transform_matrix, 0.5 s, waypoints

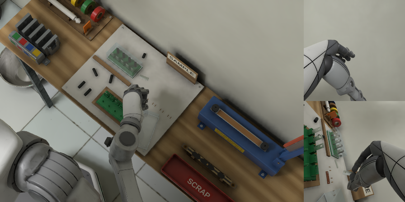R 472 -265 72, 63 -21 -75, 69 60 41, 0, tips 18 40 122, 19 61 124, 7 48 70, -11 45 62. L 442 55 699, 36 -89 -28, -91 -26 -33, 104, tips 9 10 133, 25 -112 135, 7 -113 135, -11 -113 131. Camera -13 -516 1665, 29 13 -95, 44 -90 1
right matrix: -0.360 0.691 0.627 0.472 0.775 0.595 -0.211 -0.265 -0.519 0.410 -0.750 0.072; gripper: 0.000; thumb: 0.018 0.040 0.122; index: 0.019 0.061 0.124; middle: 0.007 0.048 0.070; ring: -0.011 0.045 0.062
left matrix: -0.221 -0.906 0.360 0.442 -0.374 -0.262 -0.890 0.055 0.901 -0.331 -0.281 0.699; gripper: 0.104; thumb: 0.009 0.010 0.133; index: 0.025 -0.112 0.135; middle: 0.007 -0.113 0.135; ring: -0.011 -0.113 0.131

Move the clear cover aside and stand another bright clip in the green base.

right matrix: -0.411 0.334 0.849 0.433 0.334 0.921 -0.201 -0.222 -0.848 0.201 -0.490 0.068; thumb: 0.018 0.044 0.121; index: 0.020 0.056 0.122; ring: -0.011 0.045 0.063
left matrix: -0.222 -0.906 0.360 0.442 -0.374 -0.262 -0.890 0.054 0.900 -0.332 -0.281 0.699
